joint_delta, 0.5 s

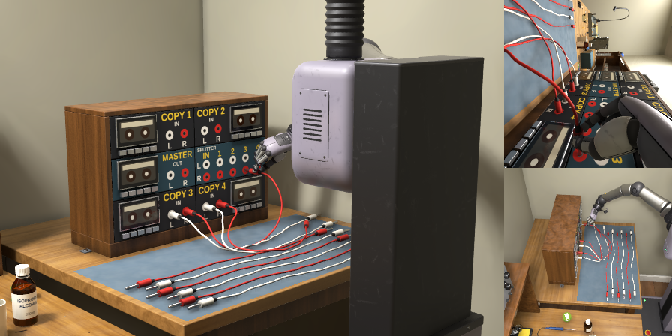R joints 112 40 0 59 -127 66 10, 592 -323 953, 63 18 -76, -3 98 20, 1, tips 13 31 105, 14 51 105, 6 38 53, -8 35 47. Torso joints 820. Base. Camera -802 1023 1334, 71 -68 -19, -69 -72 0

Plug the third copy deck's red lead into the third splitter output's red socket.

R473487509456507514521499t501508497i500493497m500499501r500500501 B500500500
